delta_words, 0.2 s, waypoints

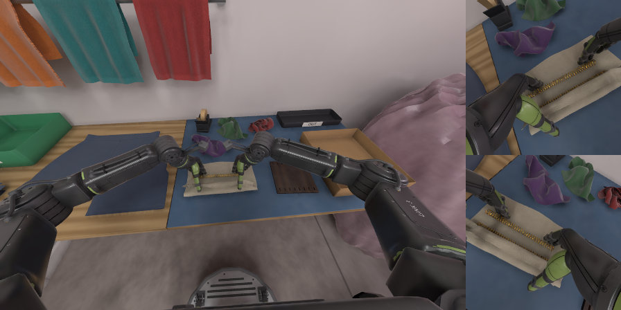R 18 526 373, -22 90 -37, -14 34 93, 96, tips 15 -12 123, 21 106 124, 4 106 125, -12 107 122, -27 101 104. L -128 527 364, 27 91 -33, 3 -35 -94, 96, tips 15 13 123, 21 -104 125, 4 -106 125, -12 -107 122, -28 -105 102. Base. Head -3 46. Camera 1345, 0 72 69, 100 0 0

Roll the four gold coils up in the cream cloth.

R right 1 near 7 tipaway 0t500501500i500500500m500501500r500500500l499503498 L right 1 near 8 tipaway 0t500500500i500498500m500499500r500500500l500501500 B500500500
